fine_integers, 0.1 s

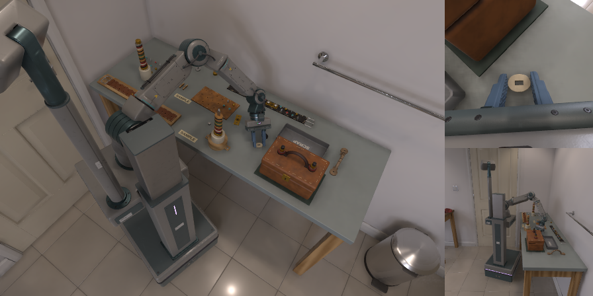R -182 -493 16, -55 29 -78, 47 88 0, 34. Base. Camera -650 170 1118, 42 -38 -82, -64 -77 3
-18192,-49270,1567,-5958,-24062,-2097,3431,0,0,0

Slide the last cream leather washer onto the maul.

-17922,-49409,2752,-5953,-24067,-2087,2431,-17,0,1
